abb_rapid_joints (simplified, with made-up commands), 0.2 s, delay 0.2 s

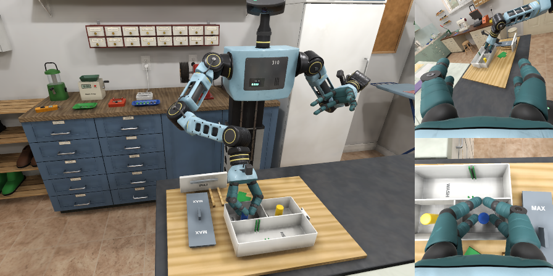R joints 41 38 -45 90 -150 65 -52, 642 -243 72, 64 -1 -77, -1 -100 0, 0, tips 19 -11 129, 19 6 128, -19 16 131, -19 -17 131. L joints -15 39 21 144 -88 60 -144, 399 147 284, 51 -82 -25, -83 -40 -39, 112, tips 19 66 131, 19 -66 131, -19 -66 131, -19 66 131. Torso joints 791. Base. Camera 1139 -446 571, -88 16 -45, 18 98 0
T_ROB_R: MoveAbsJ [41.0,38.4,-45.2,89.6,-150.3,65.0,-51.7], v10, fine, tool0;
T_ROB_R: g_MoveTo 0.3;
T_ROB_R: Set_thumb [18.6,-10.8,128.8];
T_ROB_R: Set_index [18.6,5.7,127.6];
T_ROB_R: Set_middle [-18.6,16.2,130.6];
T_ROB_R: Set_ring [-18.6,-17.1,130.9];
T_ROB_L: MoveAbsJ [-14.6,39.0,20.7,144.0,-88.0,59.5,-143.8], v10, fine, tool0;
T_ROB_L: g_MoveTo 111.7;
T_ROB_L: Set_thumb [18.6,66.1,131.0];
T_ROB_L: Set_index [18.6,-66.1,131.0];
T_ROB_L: Set_middle [-18.6,-66.1,131.0];
T_ROB_L: Set_ring [-18.6,66.1,131.0];
Set_torso [791.2];
Set_base [0.0,0.0,0.0];

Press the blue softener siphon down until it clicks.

T_ROB_R: MoveAbsJ [41.1,38.5,-45.1,89.8,-150.2,65.2,-51.7], v10, fine, tool0;
T_ROB_R: g_MoveTo 13.7;
T_ROB_R: Set_thumb [18.6,-15.1,131.4];
T_ROB_R: Set_index [18.6,14.6,130.9];
T_ROB_R: Set_middle [-18.6,13.7,131.1];
T_ROB_R: Set_ring [-18.6,-12.0,131.0];
Set_base [0.1,0.0,0.0];
